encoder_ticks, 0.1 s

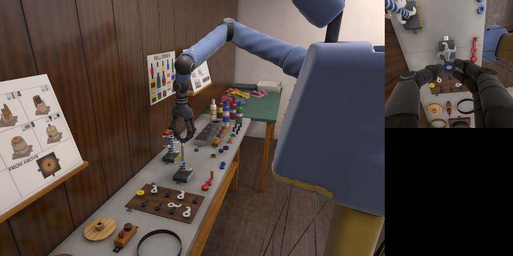R joints 112 18 -112 116 -68 13 5, 639 19 242, 0 -1 -100, -100 0 0, 20, tips 0 -23 176, 15 19 178, -15 20 178. Torso joints 750. Base. Camera 10 971 736, 48 -80 -36, -86 -51 -1
3325,2256,774,3363,1271,2191,2110,20,0,-23,176,15,19,178,-15,20,178,750,0,0,2048

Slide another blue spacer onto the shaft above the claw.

3320,2262,767,3353,1272,2187,2094,5,0,-19,175,15,16,177,-15,16,177,750,0,0,2048
